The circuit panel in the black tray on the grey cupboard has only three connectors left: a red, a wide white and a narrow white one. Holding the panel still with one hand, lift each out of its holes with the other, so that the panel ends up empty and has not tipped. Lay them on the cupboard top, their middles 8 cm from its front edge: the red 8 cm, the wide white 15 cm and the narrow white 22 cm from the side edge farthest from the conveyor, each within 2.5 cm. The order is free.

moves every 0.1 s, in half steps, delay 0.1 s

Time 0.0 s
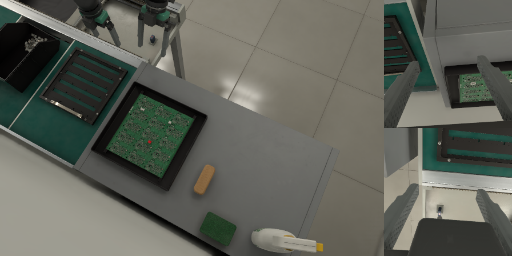C571 R413722407500600500411500546080e404617449 L453721395478588458589500454080e490631465

hold
B500503500
B500512501
B500524503
B500536505
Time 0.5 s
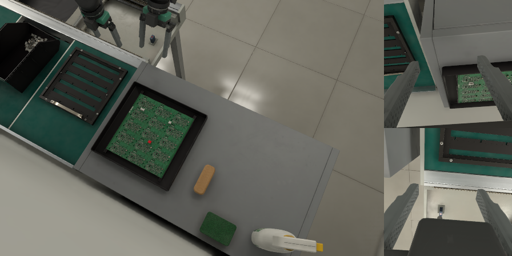C571 R416722406500600500411500546080e405617448 L455721393478588457589500454080e491631464

B500546506
B500554506
B501560507
B501565508
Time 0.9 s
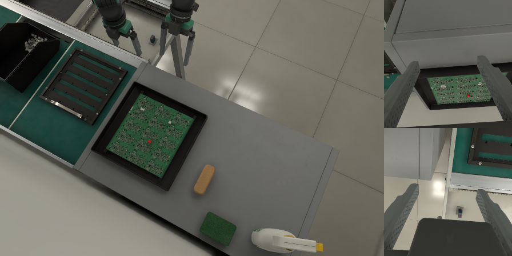C571 R436722396500600500410500544080e422617439 L475721384479588457590500456080e508631457

B502567508
B502566508
B501563508
B501558507
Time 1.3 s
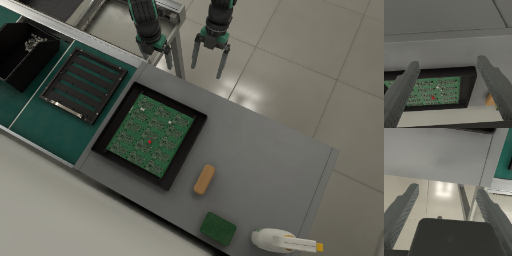C571 R462722382500600500409500542080e448617425 L502721371480588456591500458080e533631445

B501551506
B501542505
B501532504
B501521503
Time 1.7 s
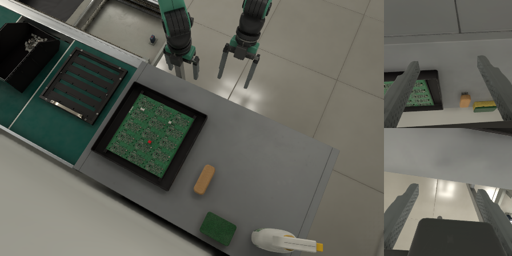C571 R483722373500600500409500541080e468617415 L523721363480588456591500459080e553631436

hold
hold
hold
hold
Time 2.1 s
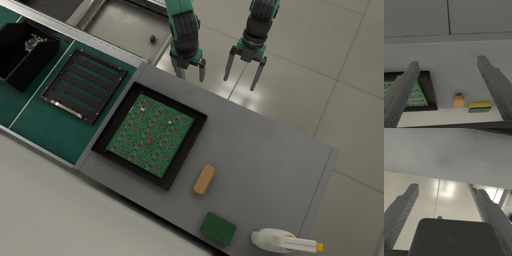C571 R485722371500600500408500540080e473617412 L526721361480588456592500460080e558631434

hold
hold
R494500483493500500460 L490498492499494506460
R487500464486500500460 L476496484500488514460
R471496438475500502460 L457494473500478526460
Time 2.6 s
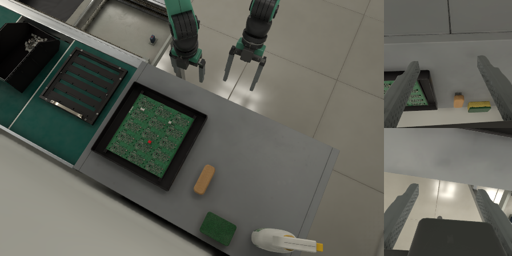C571 R485722370500600498408501540080e473617412 L525721361480587456592501461076e558631434

R454492416465500505460 L438490466500470538460
R430484393455500507460 L415486459503462550473
R412474376446502512460 L396480454508456561500
R397460366441500516469 L384474455513450570500
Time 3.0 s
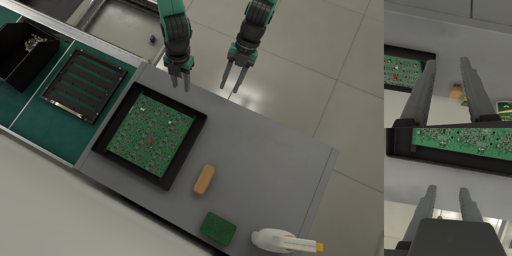C571 R478721356498598479408506540024e470618412 L515720355470582452595522477027e557632430

R390448366438500518500 L380470455518448574500
R388438374439496519500 L379464458523446578500
R392430384439494519500 L381462461527446577500
R400424397442490520500 L388460464530446578500
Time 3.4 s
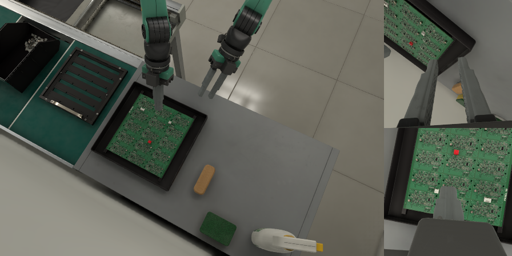C571 R460713335490585449407510536000e464619412 L496715348453571448581559507027e553634421

R410422410445488518500 L393460465533446576500
R422422424449484516500 L402460467537446574500
R433422438455480514500 L410460469540446572500
R447432453461478513500 L421466472541448566500
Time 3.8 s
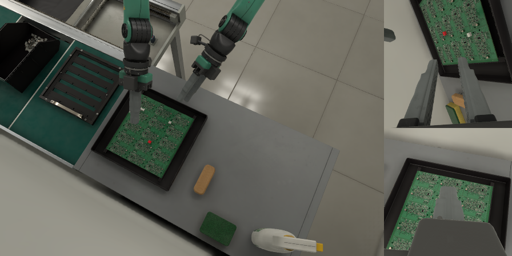C571 R446701321487565425404511526000e458619412 L479709342442559444543581540027e547634413

R463442467469476510500e465506512 L430470475541448562500
R474452481474472507500e466506514 L438476477542448559500
R483462492480468506500e466508517 L443482481545446557500
R491476508488464503500e463510521 L449488483547442556500
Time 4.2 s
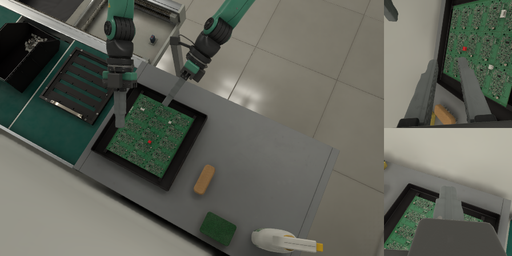C571 R440691315495550414401509511000e452619413 L468704338440552439499576565027e540632407

R497492521497462502500e465508520 L454494487550438554500
R501510539506460501500e465508520 L461504494554436551500
R504528554512460500500e465506520 L468514501556436548500
R501542570521462499500e467506519 L475522513555436543500
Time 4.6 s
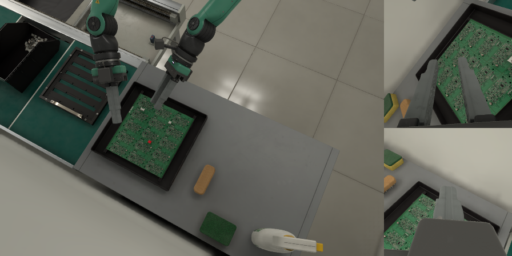C571 R439690319512548413401508490000e446620416 L460703336446552434455549575027e532630403

R498552584529464498500e468504517 L479528523554436537500
R495558590534470498500e471502518 L486530530551440529500
R491558591537474498500e475500516 L488530534545448523500
R489552580532482499500 L494526532538458516500
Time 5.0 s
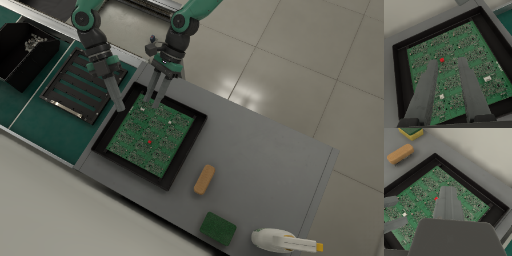C571 R439698331528560425404512473000e441621419 L457707339457562434424515563027e523627401

R489540566528486499500 L496522528529468512500
R493526545519492500500 L498514520519480507500
R496514524512496500500 L500508512511488503500
hold
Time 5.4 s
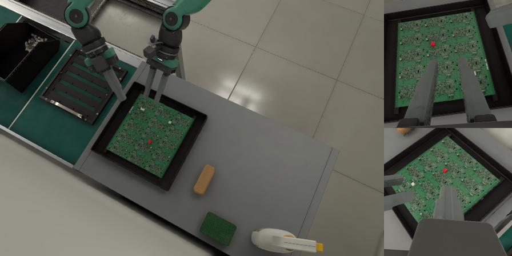C571 R437704342534569436407517468000e438621421 L456710343464569437414501550027e518625401

R499502503
hold
hold
hold
hold
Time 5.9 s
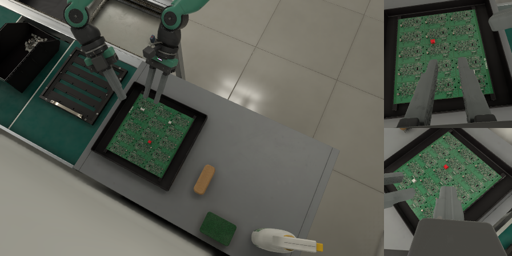C571 R437704342534570438407517468000e438621421 L456710344465570438413500549027e517624401

Re506514510 Le513516506
R500498500e509526518 Le524528511
Re513538525 L500500500e530540514
Re515544528 Le534546516
Re515550528 Le536550515
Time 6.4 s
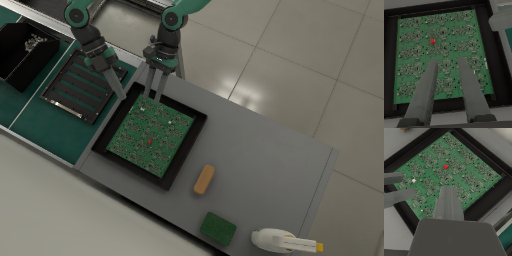C571 R437704342534570438407517468000e440625424 L456710344465570438413500549027e520627403

Re515554528 Le535554518
Re514558526 L500498500e534558516
Re513562525 Le533562515
Re512564523 Le530564514
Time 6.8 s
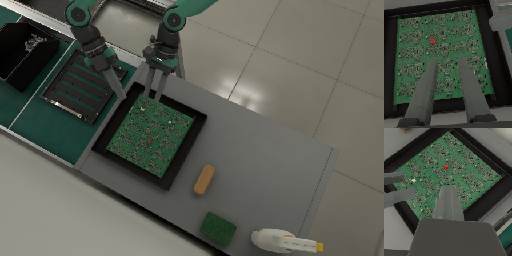C571 R437704342534570438407517468000e442633428 L456710344465570438413500549027e525636405

Re510566520 Le527566514
Re509566518 Le524566511
Re507564515 Le521566511
Re506562510 Le517564508
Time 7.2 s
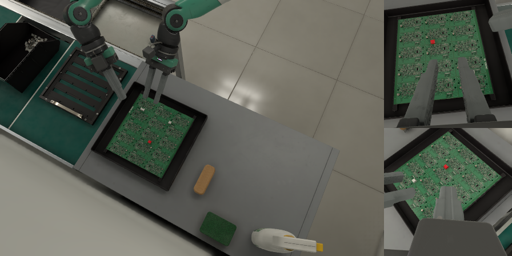C571 R437704342534570438407517468000e444644432 L456710344465570438413500549027e529646407

Re505560508 Le514562508
Re503560505 L500500500e510560505
Re502558503 Le509560504
Re501558502 Le507560503
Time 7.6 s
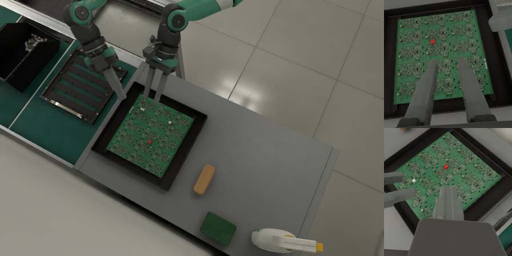C571 R437704342534570438407517468000e445654433 L456710344465570438413500549027e532656408

Re500558500 Le504560502
Re499554498 Le503556501
Re498548497 Le500550500
Re498540497 Le500542500
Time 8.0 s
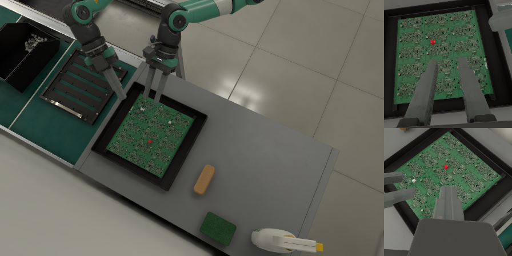C571 R437704342534570438407517468000e445663433 L456710344465570438413500549027e532665409

Re497534495 L500502500e500536500
R500502500e498528497 Le500530500
Re498524497 Le500524500
hold
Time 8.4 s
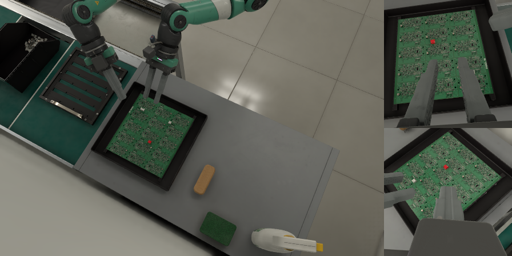C571 R437704342534570438407517468000e445669433 L456710344465570438413500549027e532672408

hold
hold
hold
R499520494499498498500 L488514500
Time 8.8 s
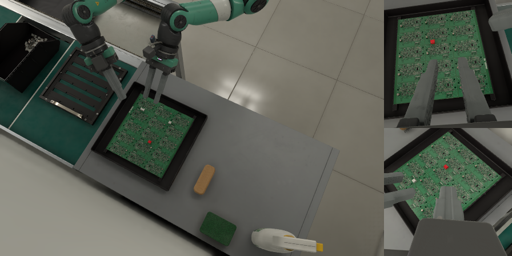C571 R437704342534570438407517468000e445671433 L456710344465570438413500549027e532674408

R496538486499496498500 L476528503500498500500
R492566476498492497500 L458546505501496502500
R489584471498490497500 L448560507501496502500
R489594471498490497500 L446570508503496501500
